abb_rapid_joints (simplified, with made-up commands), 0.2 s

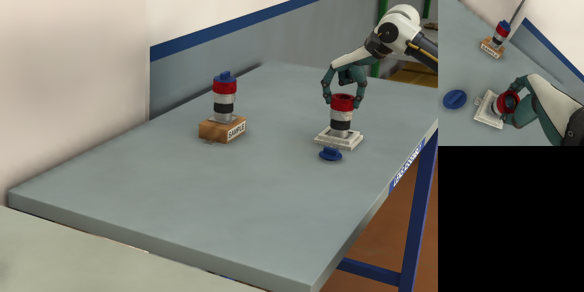R joints 24 33 95 30 -79 6, 539 -420 103, 0 0 -100, 100 -6 0, 47, tips 14 16 124, 24 78 125, 7 78 125, -10 41 57, -22 41 51. Torso joints 386. Base. Camera 53 1069 575, 44 -82 -36, -87 -49 4
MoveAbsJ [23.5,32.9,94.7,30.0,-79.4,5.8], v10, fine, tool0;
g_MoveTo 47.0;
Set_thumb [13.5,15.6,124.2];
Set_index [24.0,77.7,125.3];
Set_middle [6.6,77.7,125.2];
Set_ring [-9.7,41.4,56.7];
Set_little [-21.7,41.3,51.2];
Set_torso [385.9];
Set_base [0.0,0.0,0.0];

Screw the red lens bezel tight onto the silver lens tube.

MoveAbsJ [23.7,28.8,95.1,18.8,-81.5,16.4], v300, fine, tool0;
g_MoveTo 31.9;
Set_thumb [21.5,50.7,114.2];
Set_index [22.0,59.7,121.3];
Set_middle [5.6,59.7,120.2];
Set_ring [-10.7,42.4,55.7];
Set_little [-21.1,40.5,51.9];
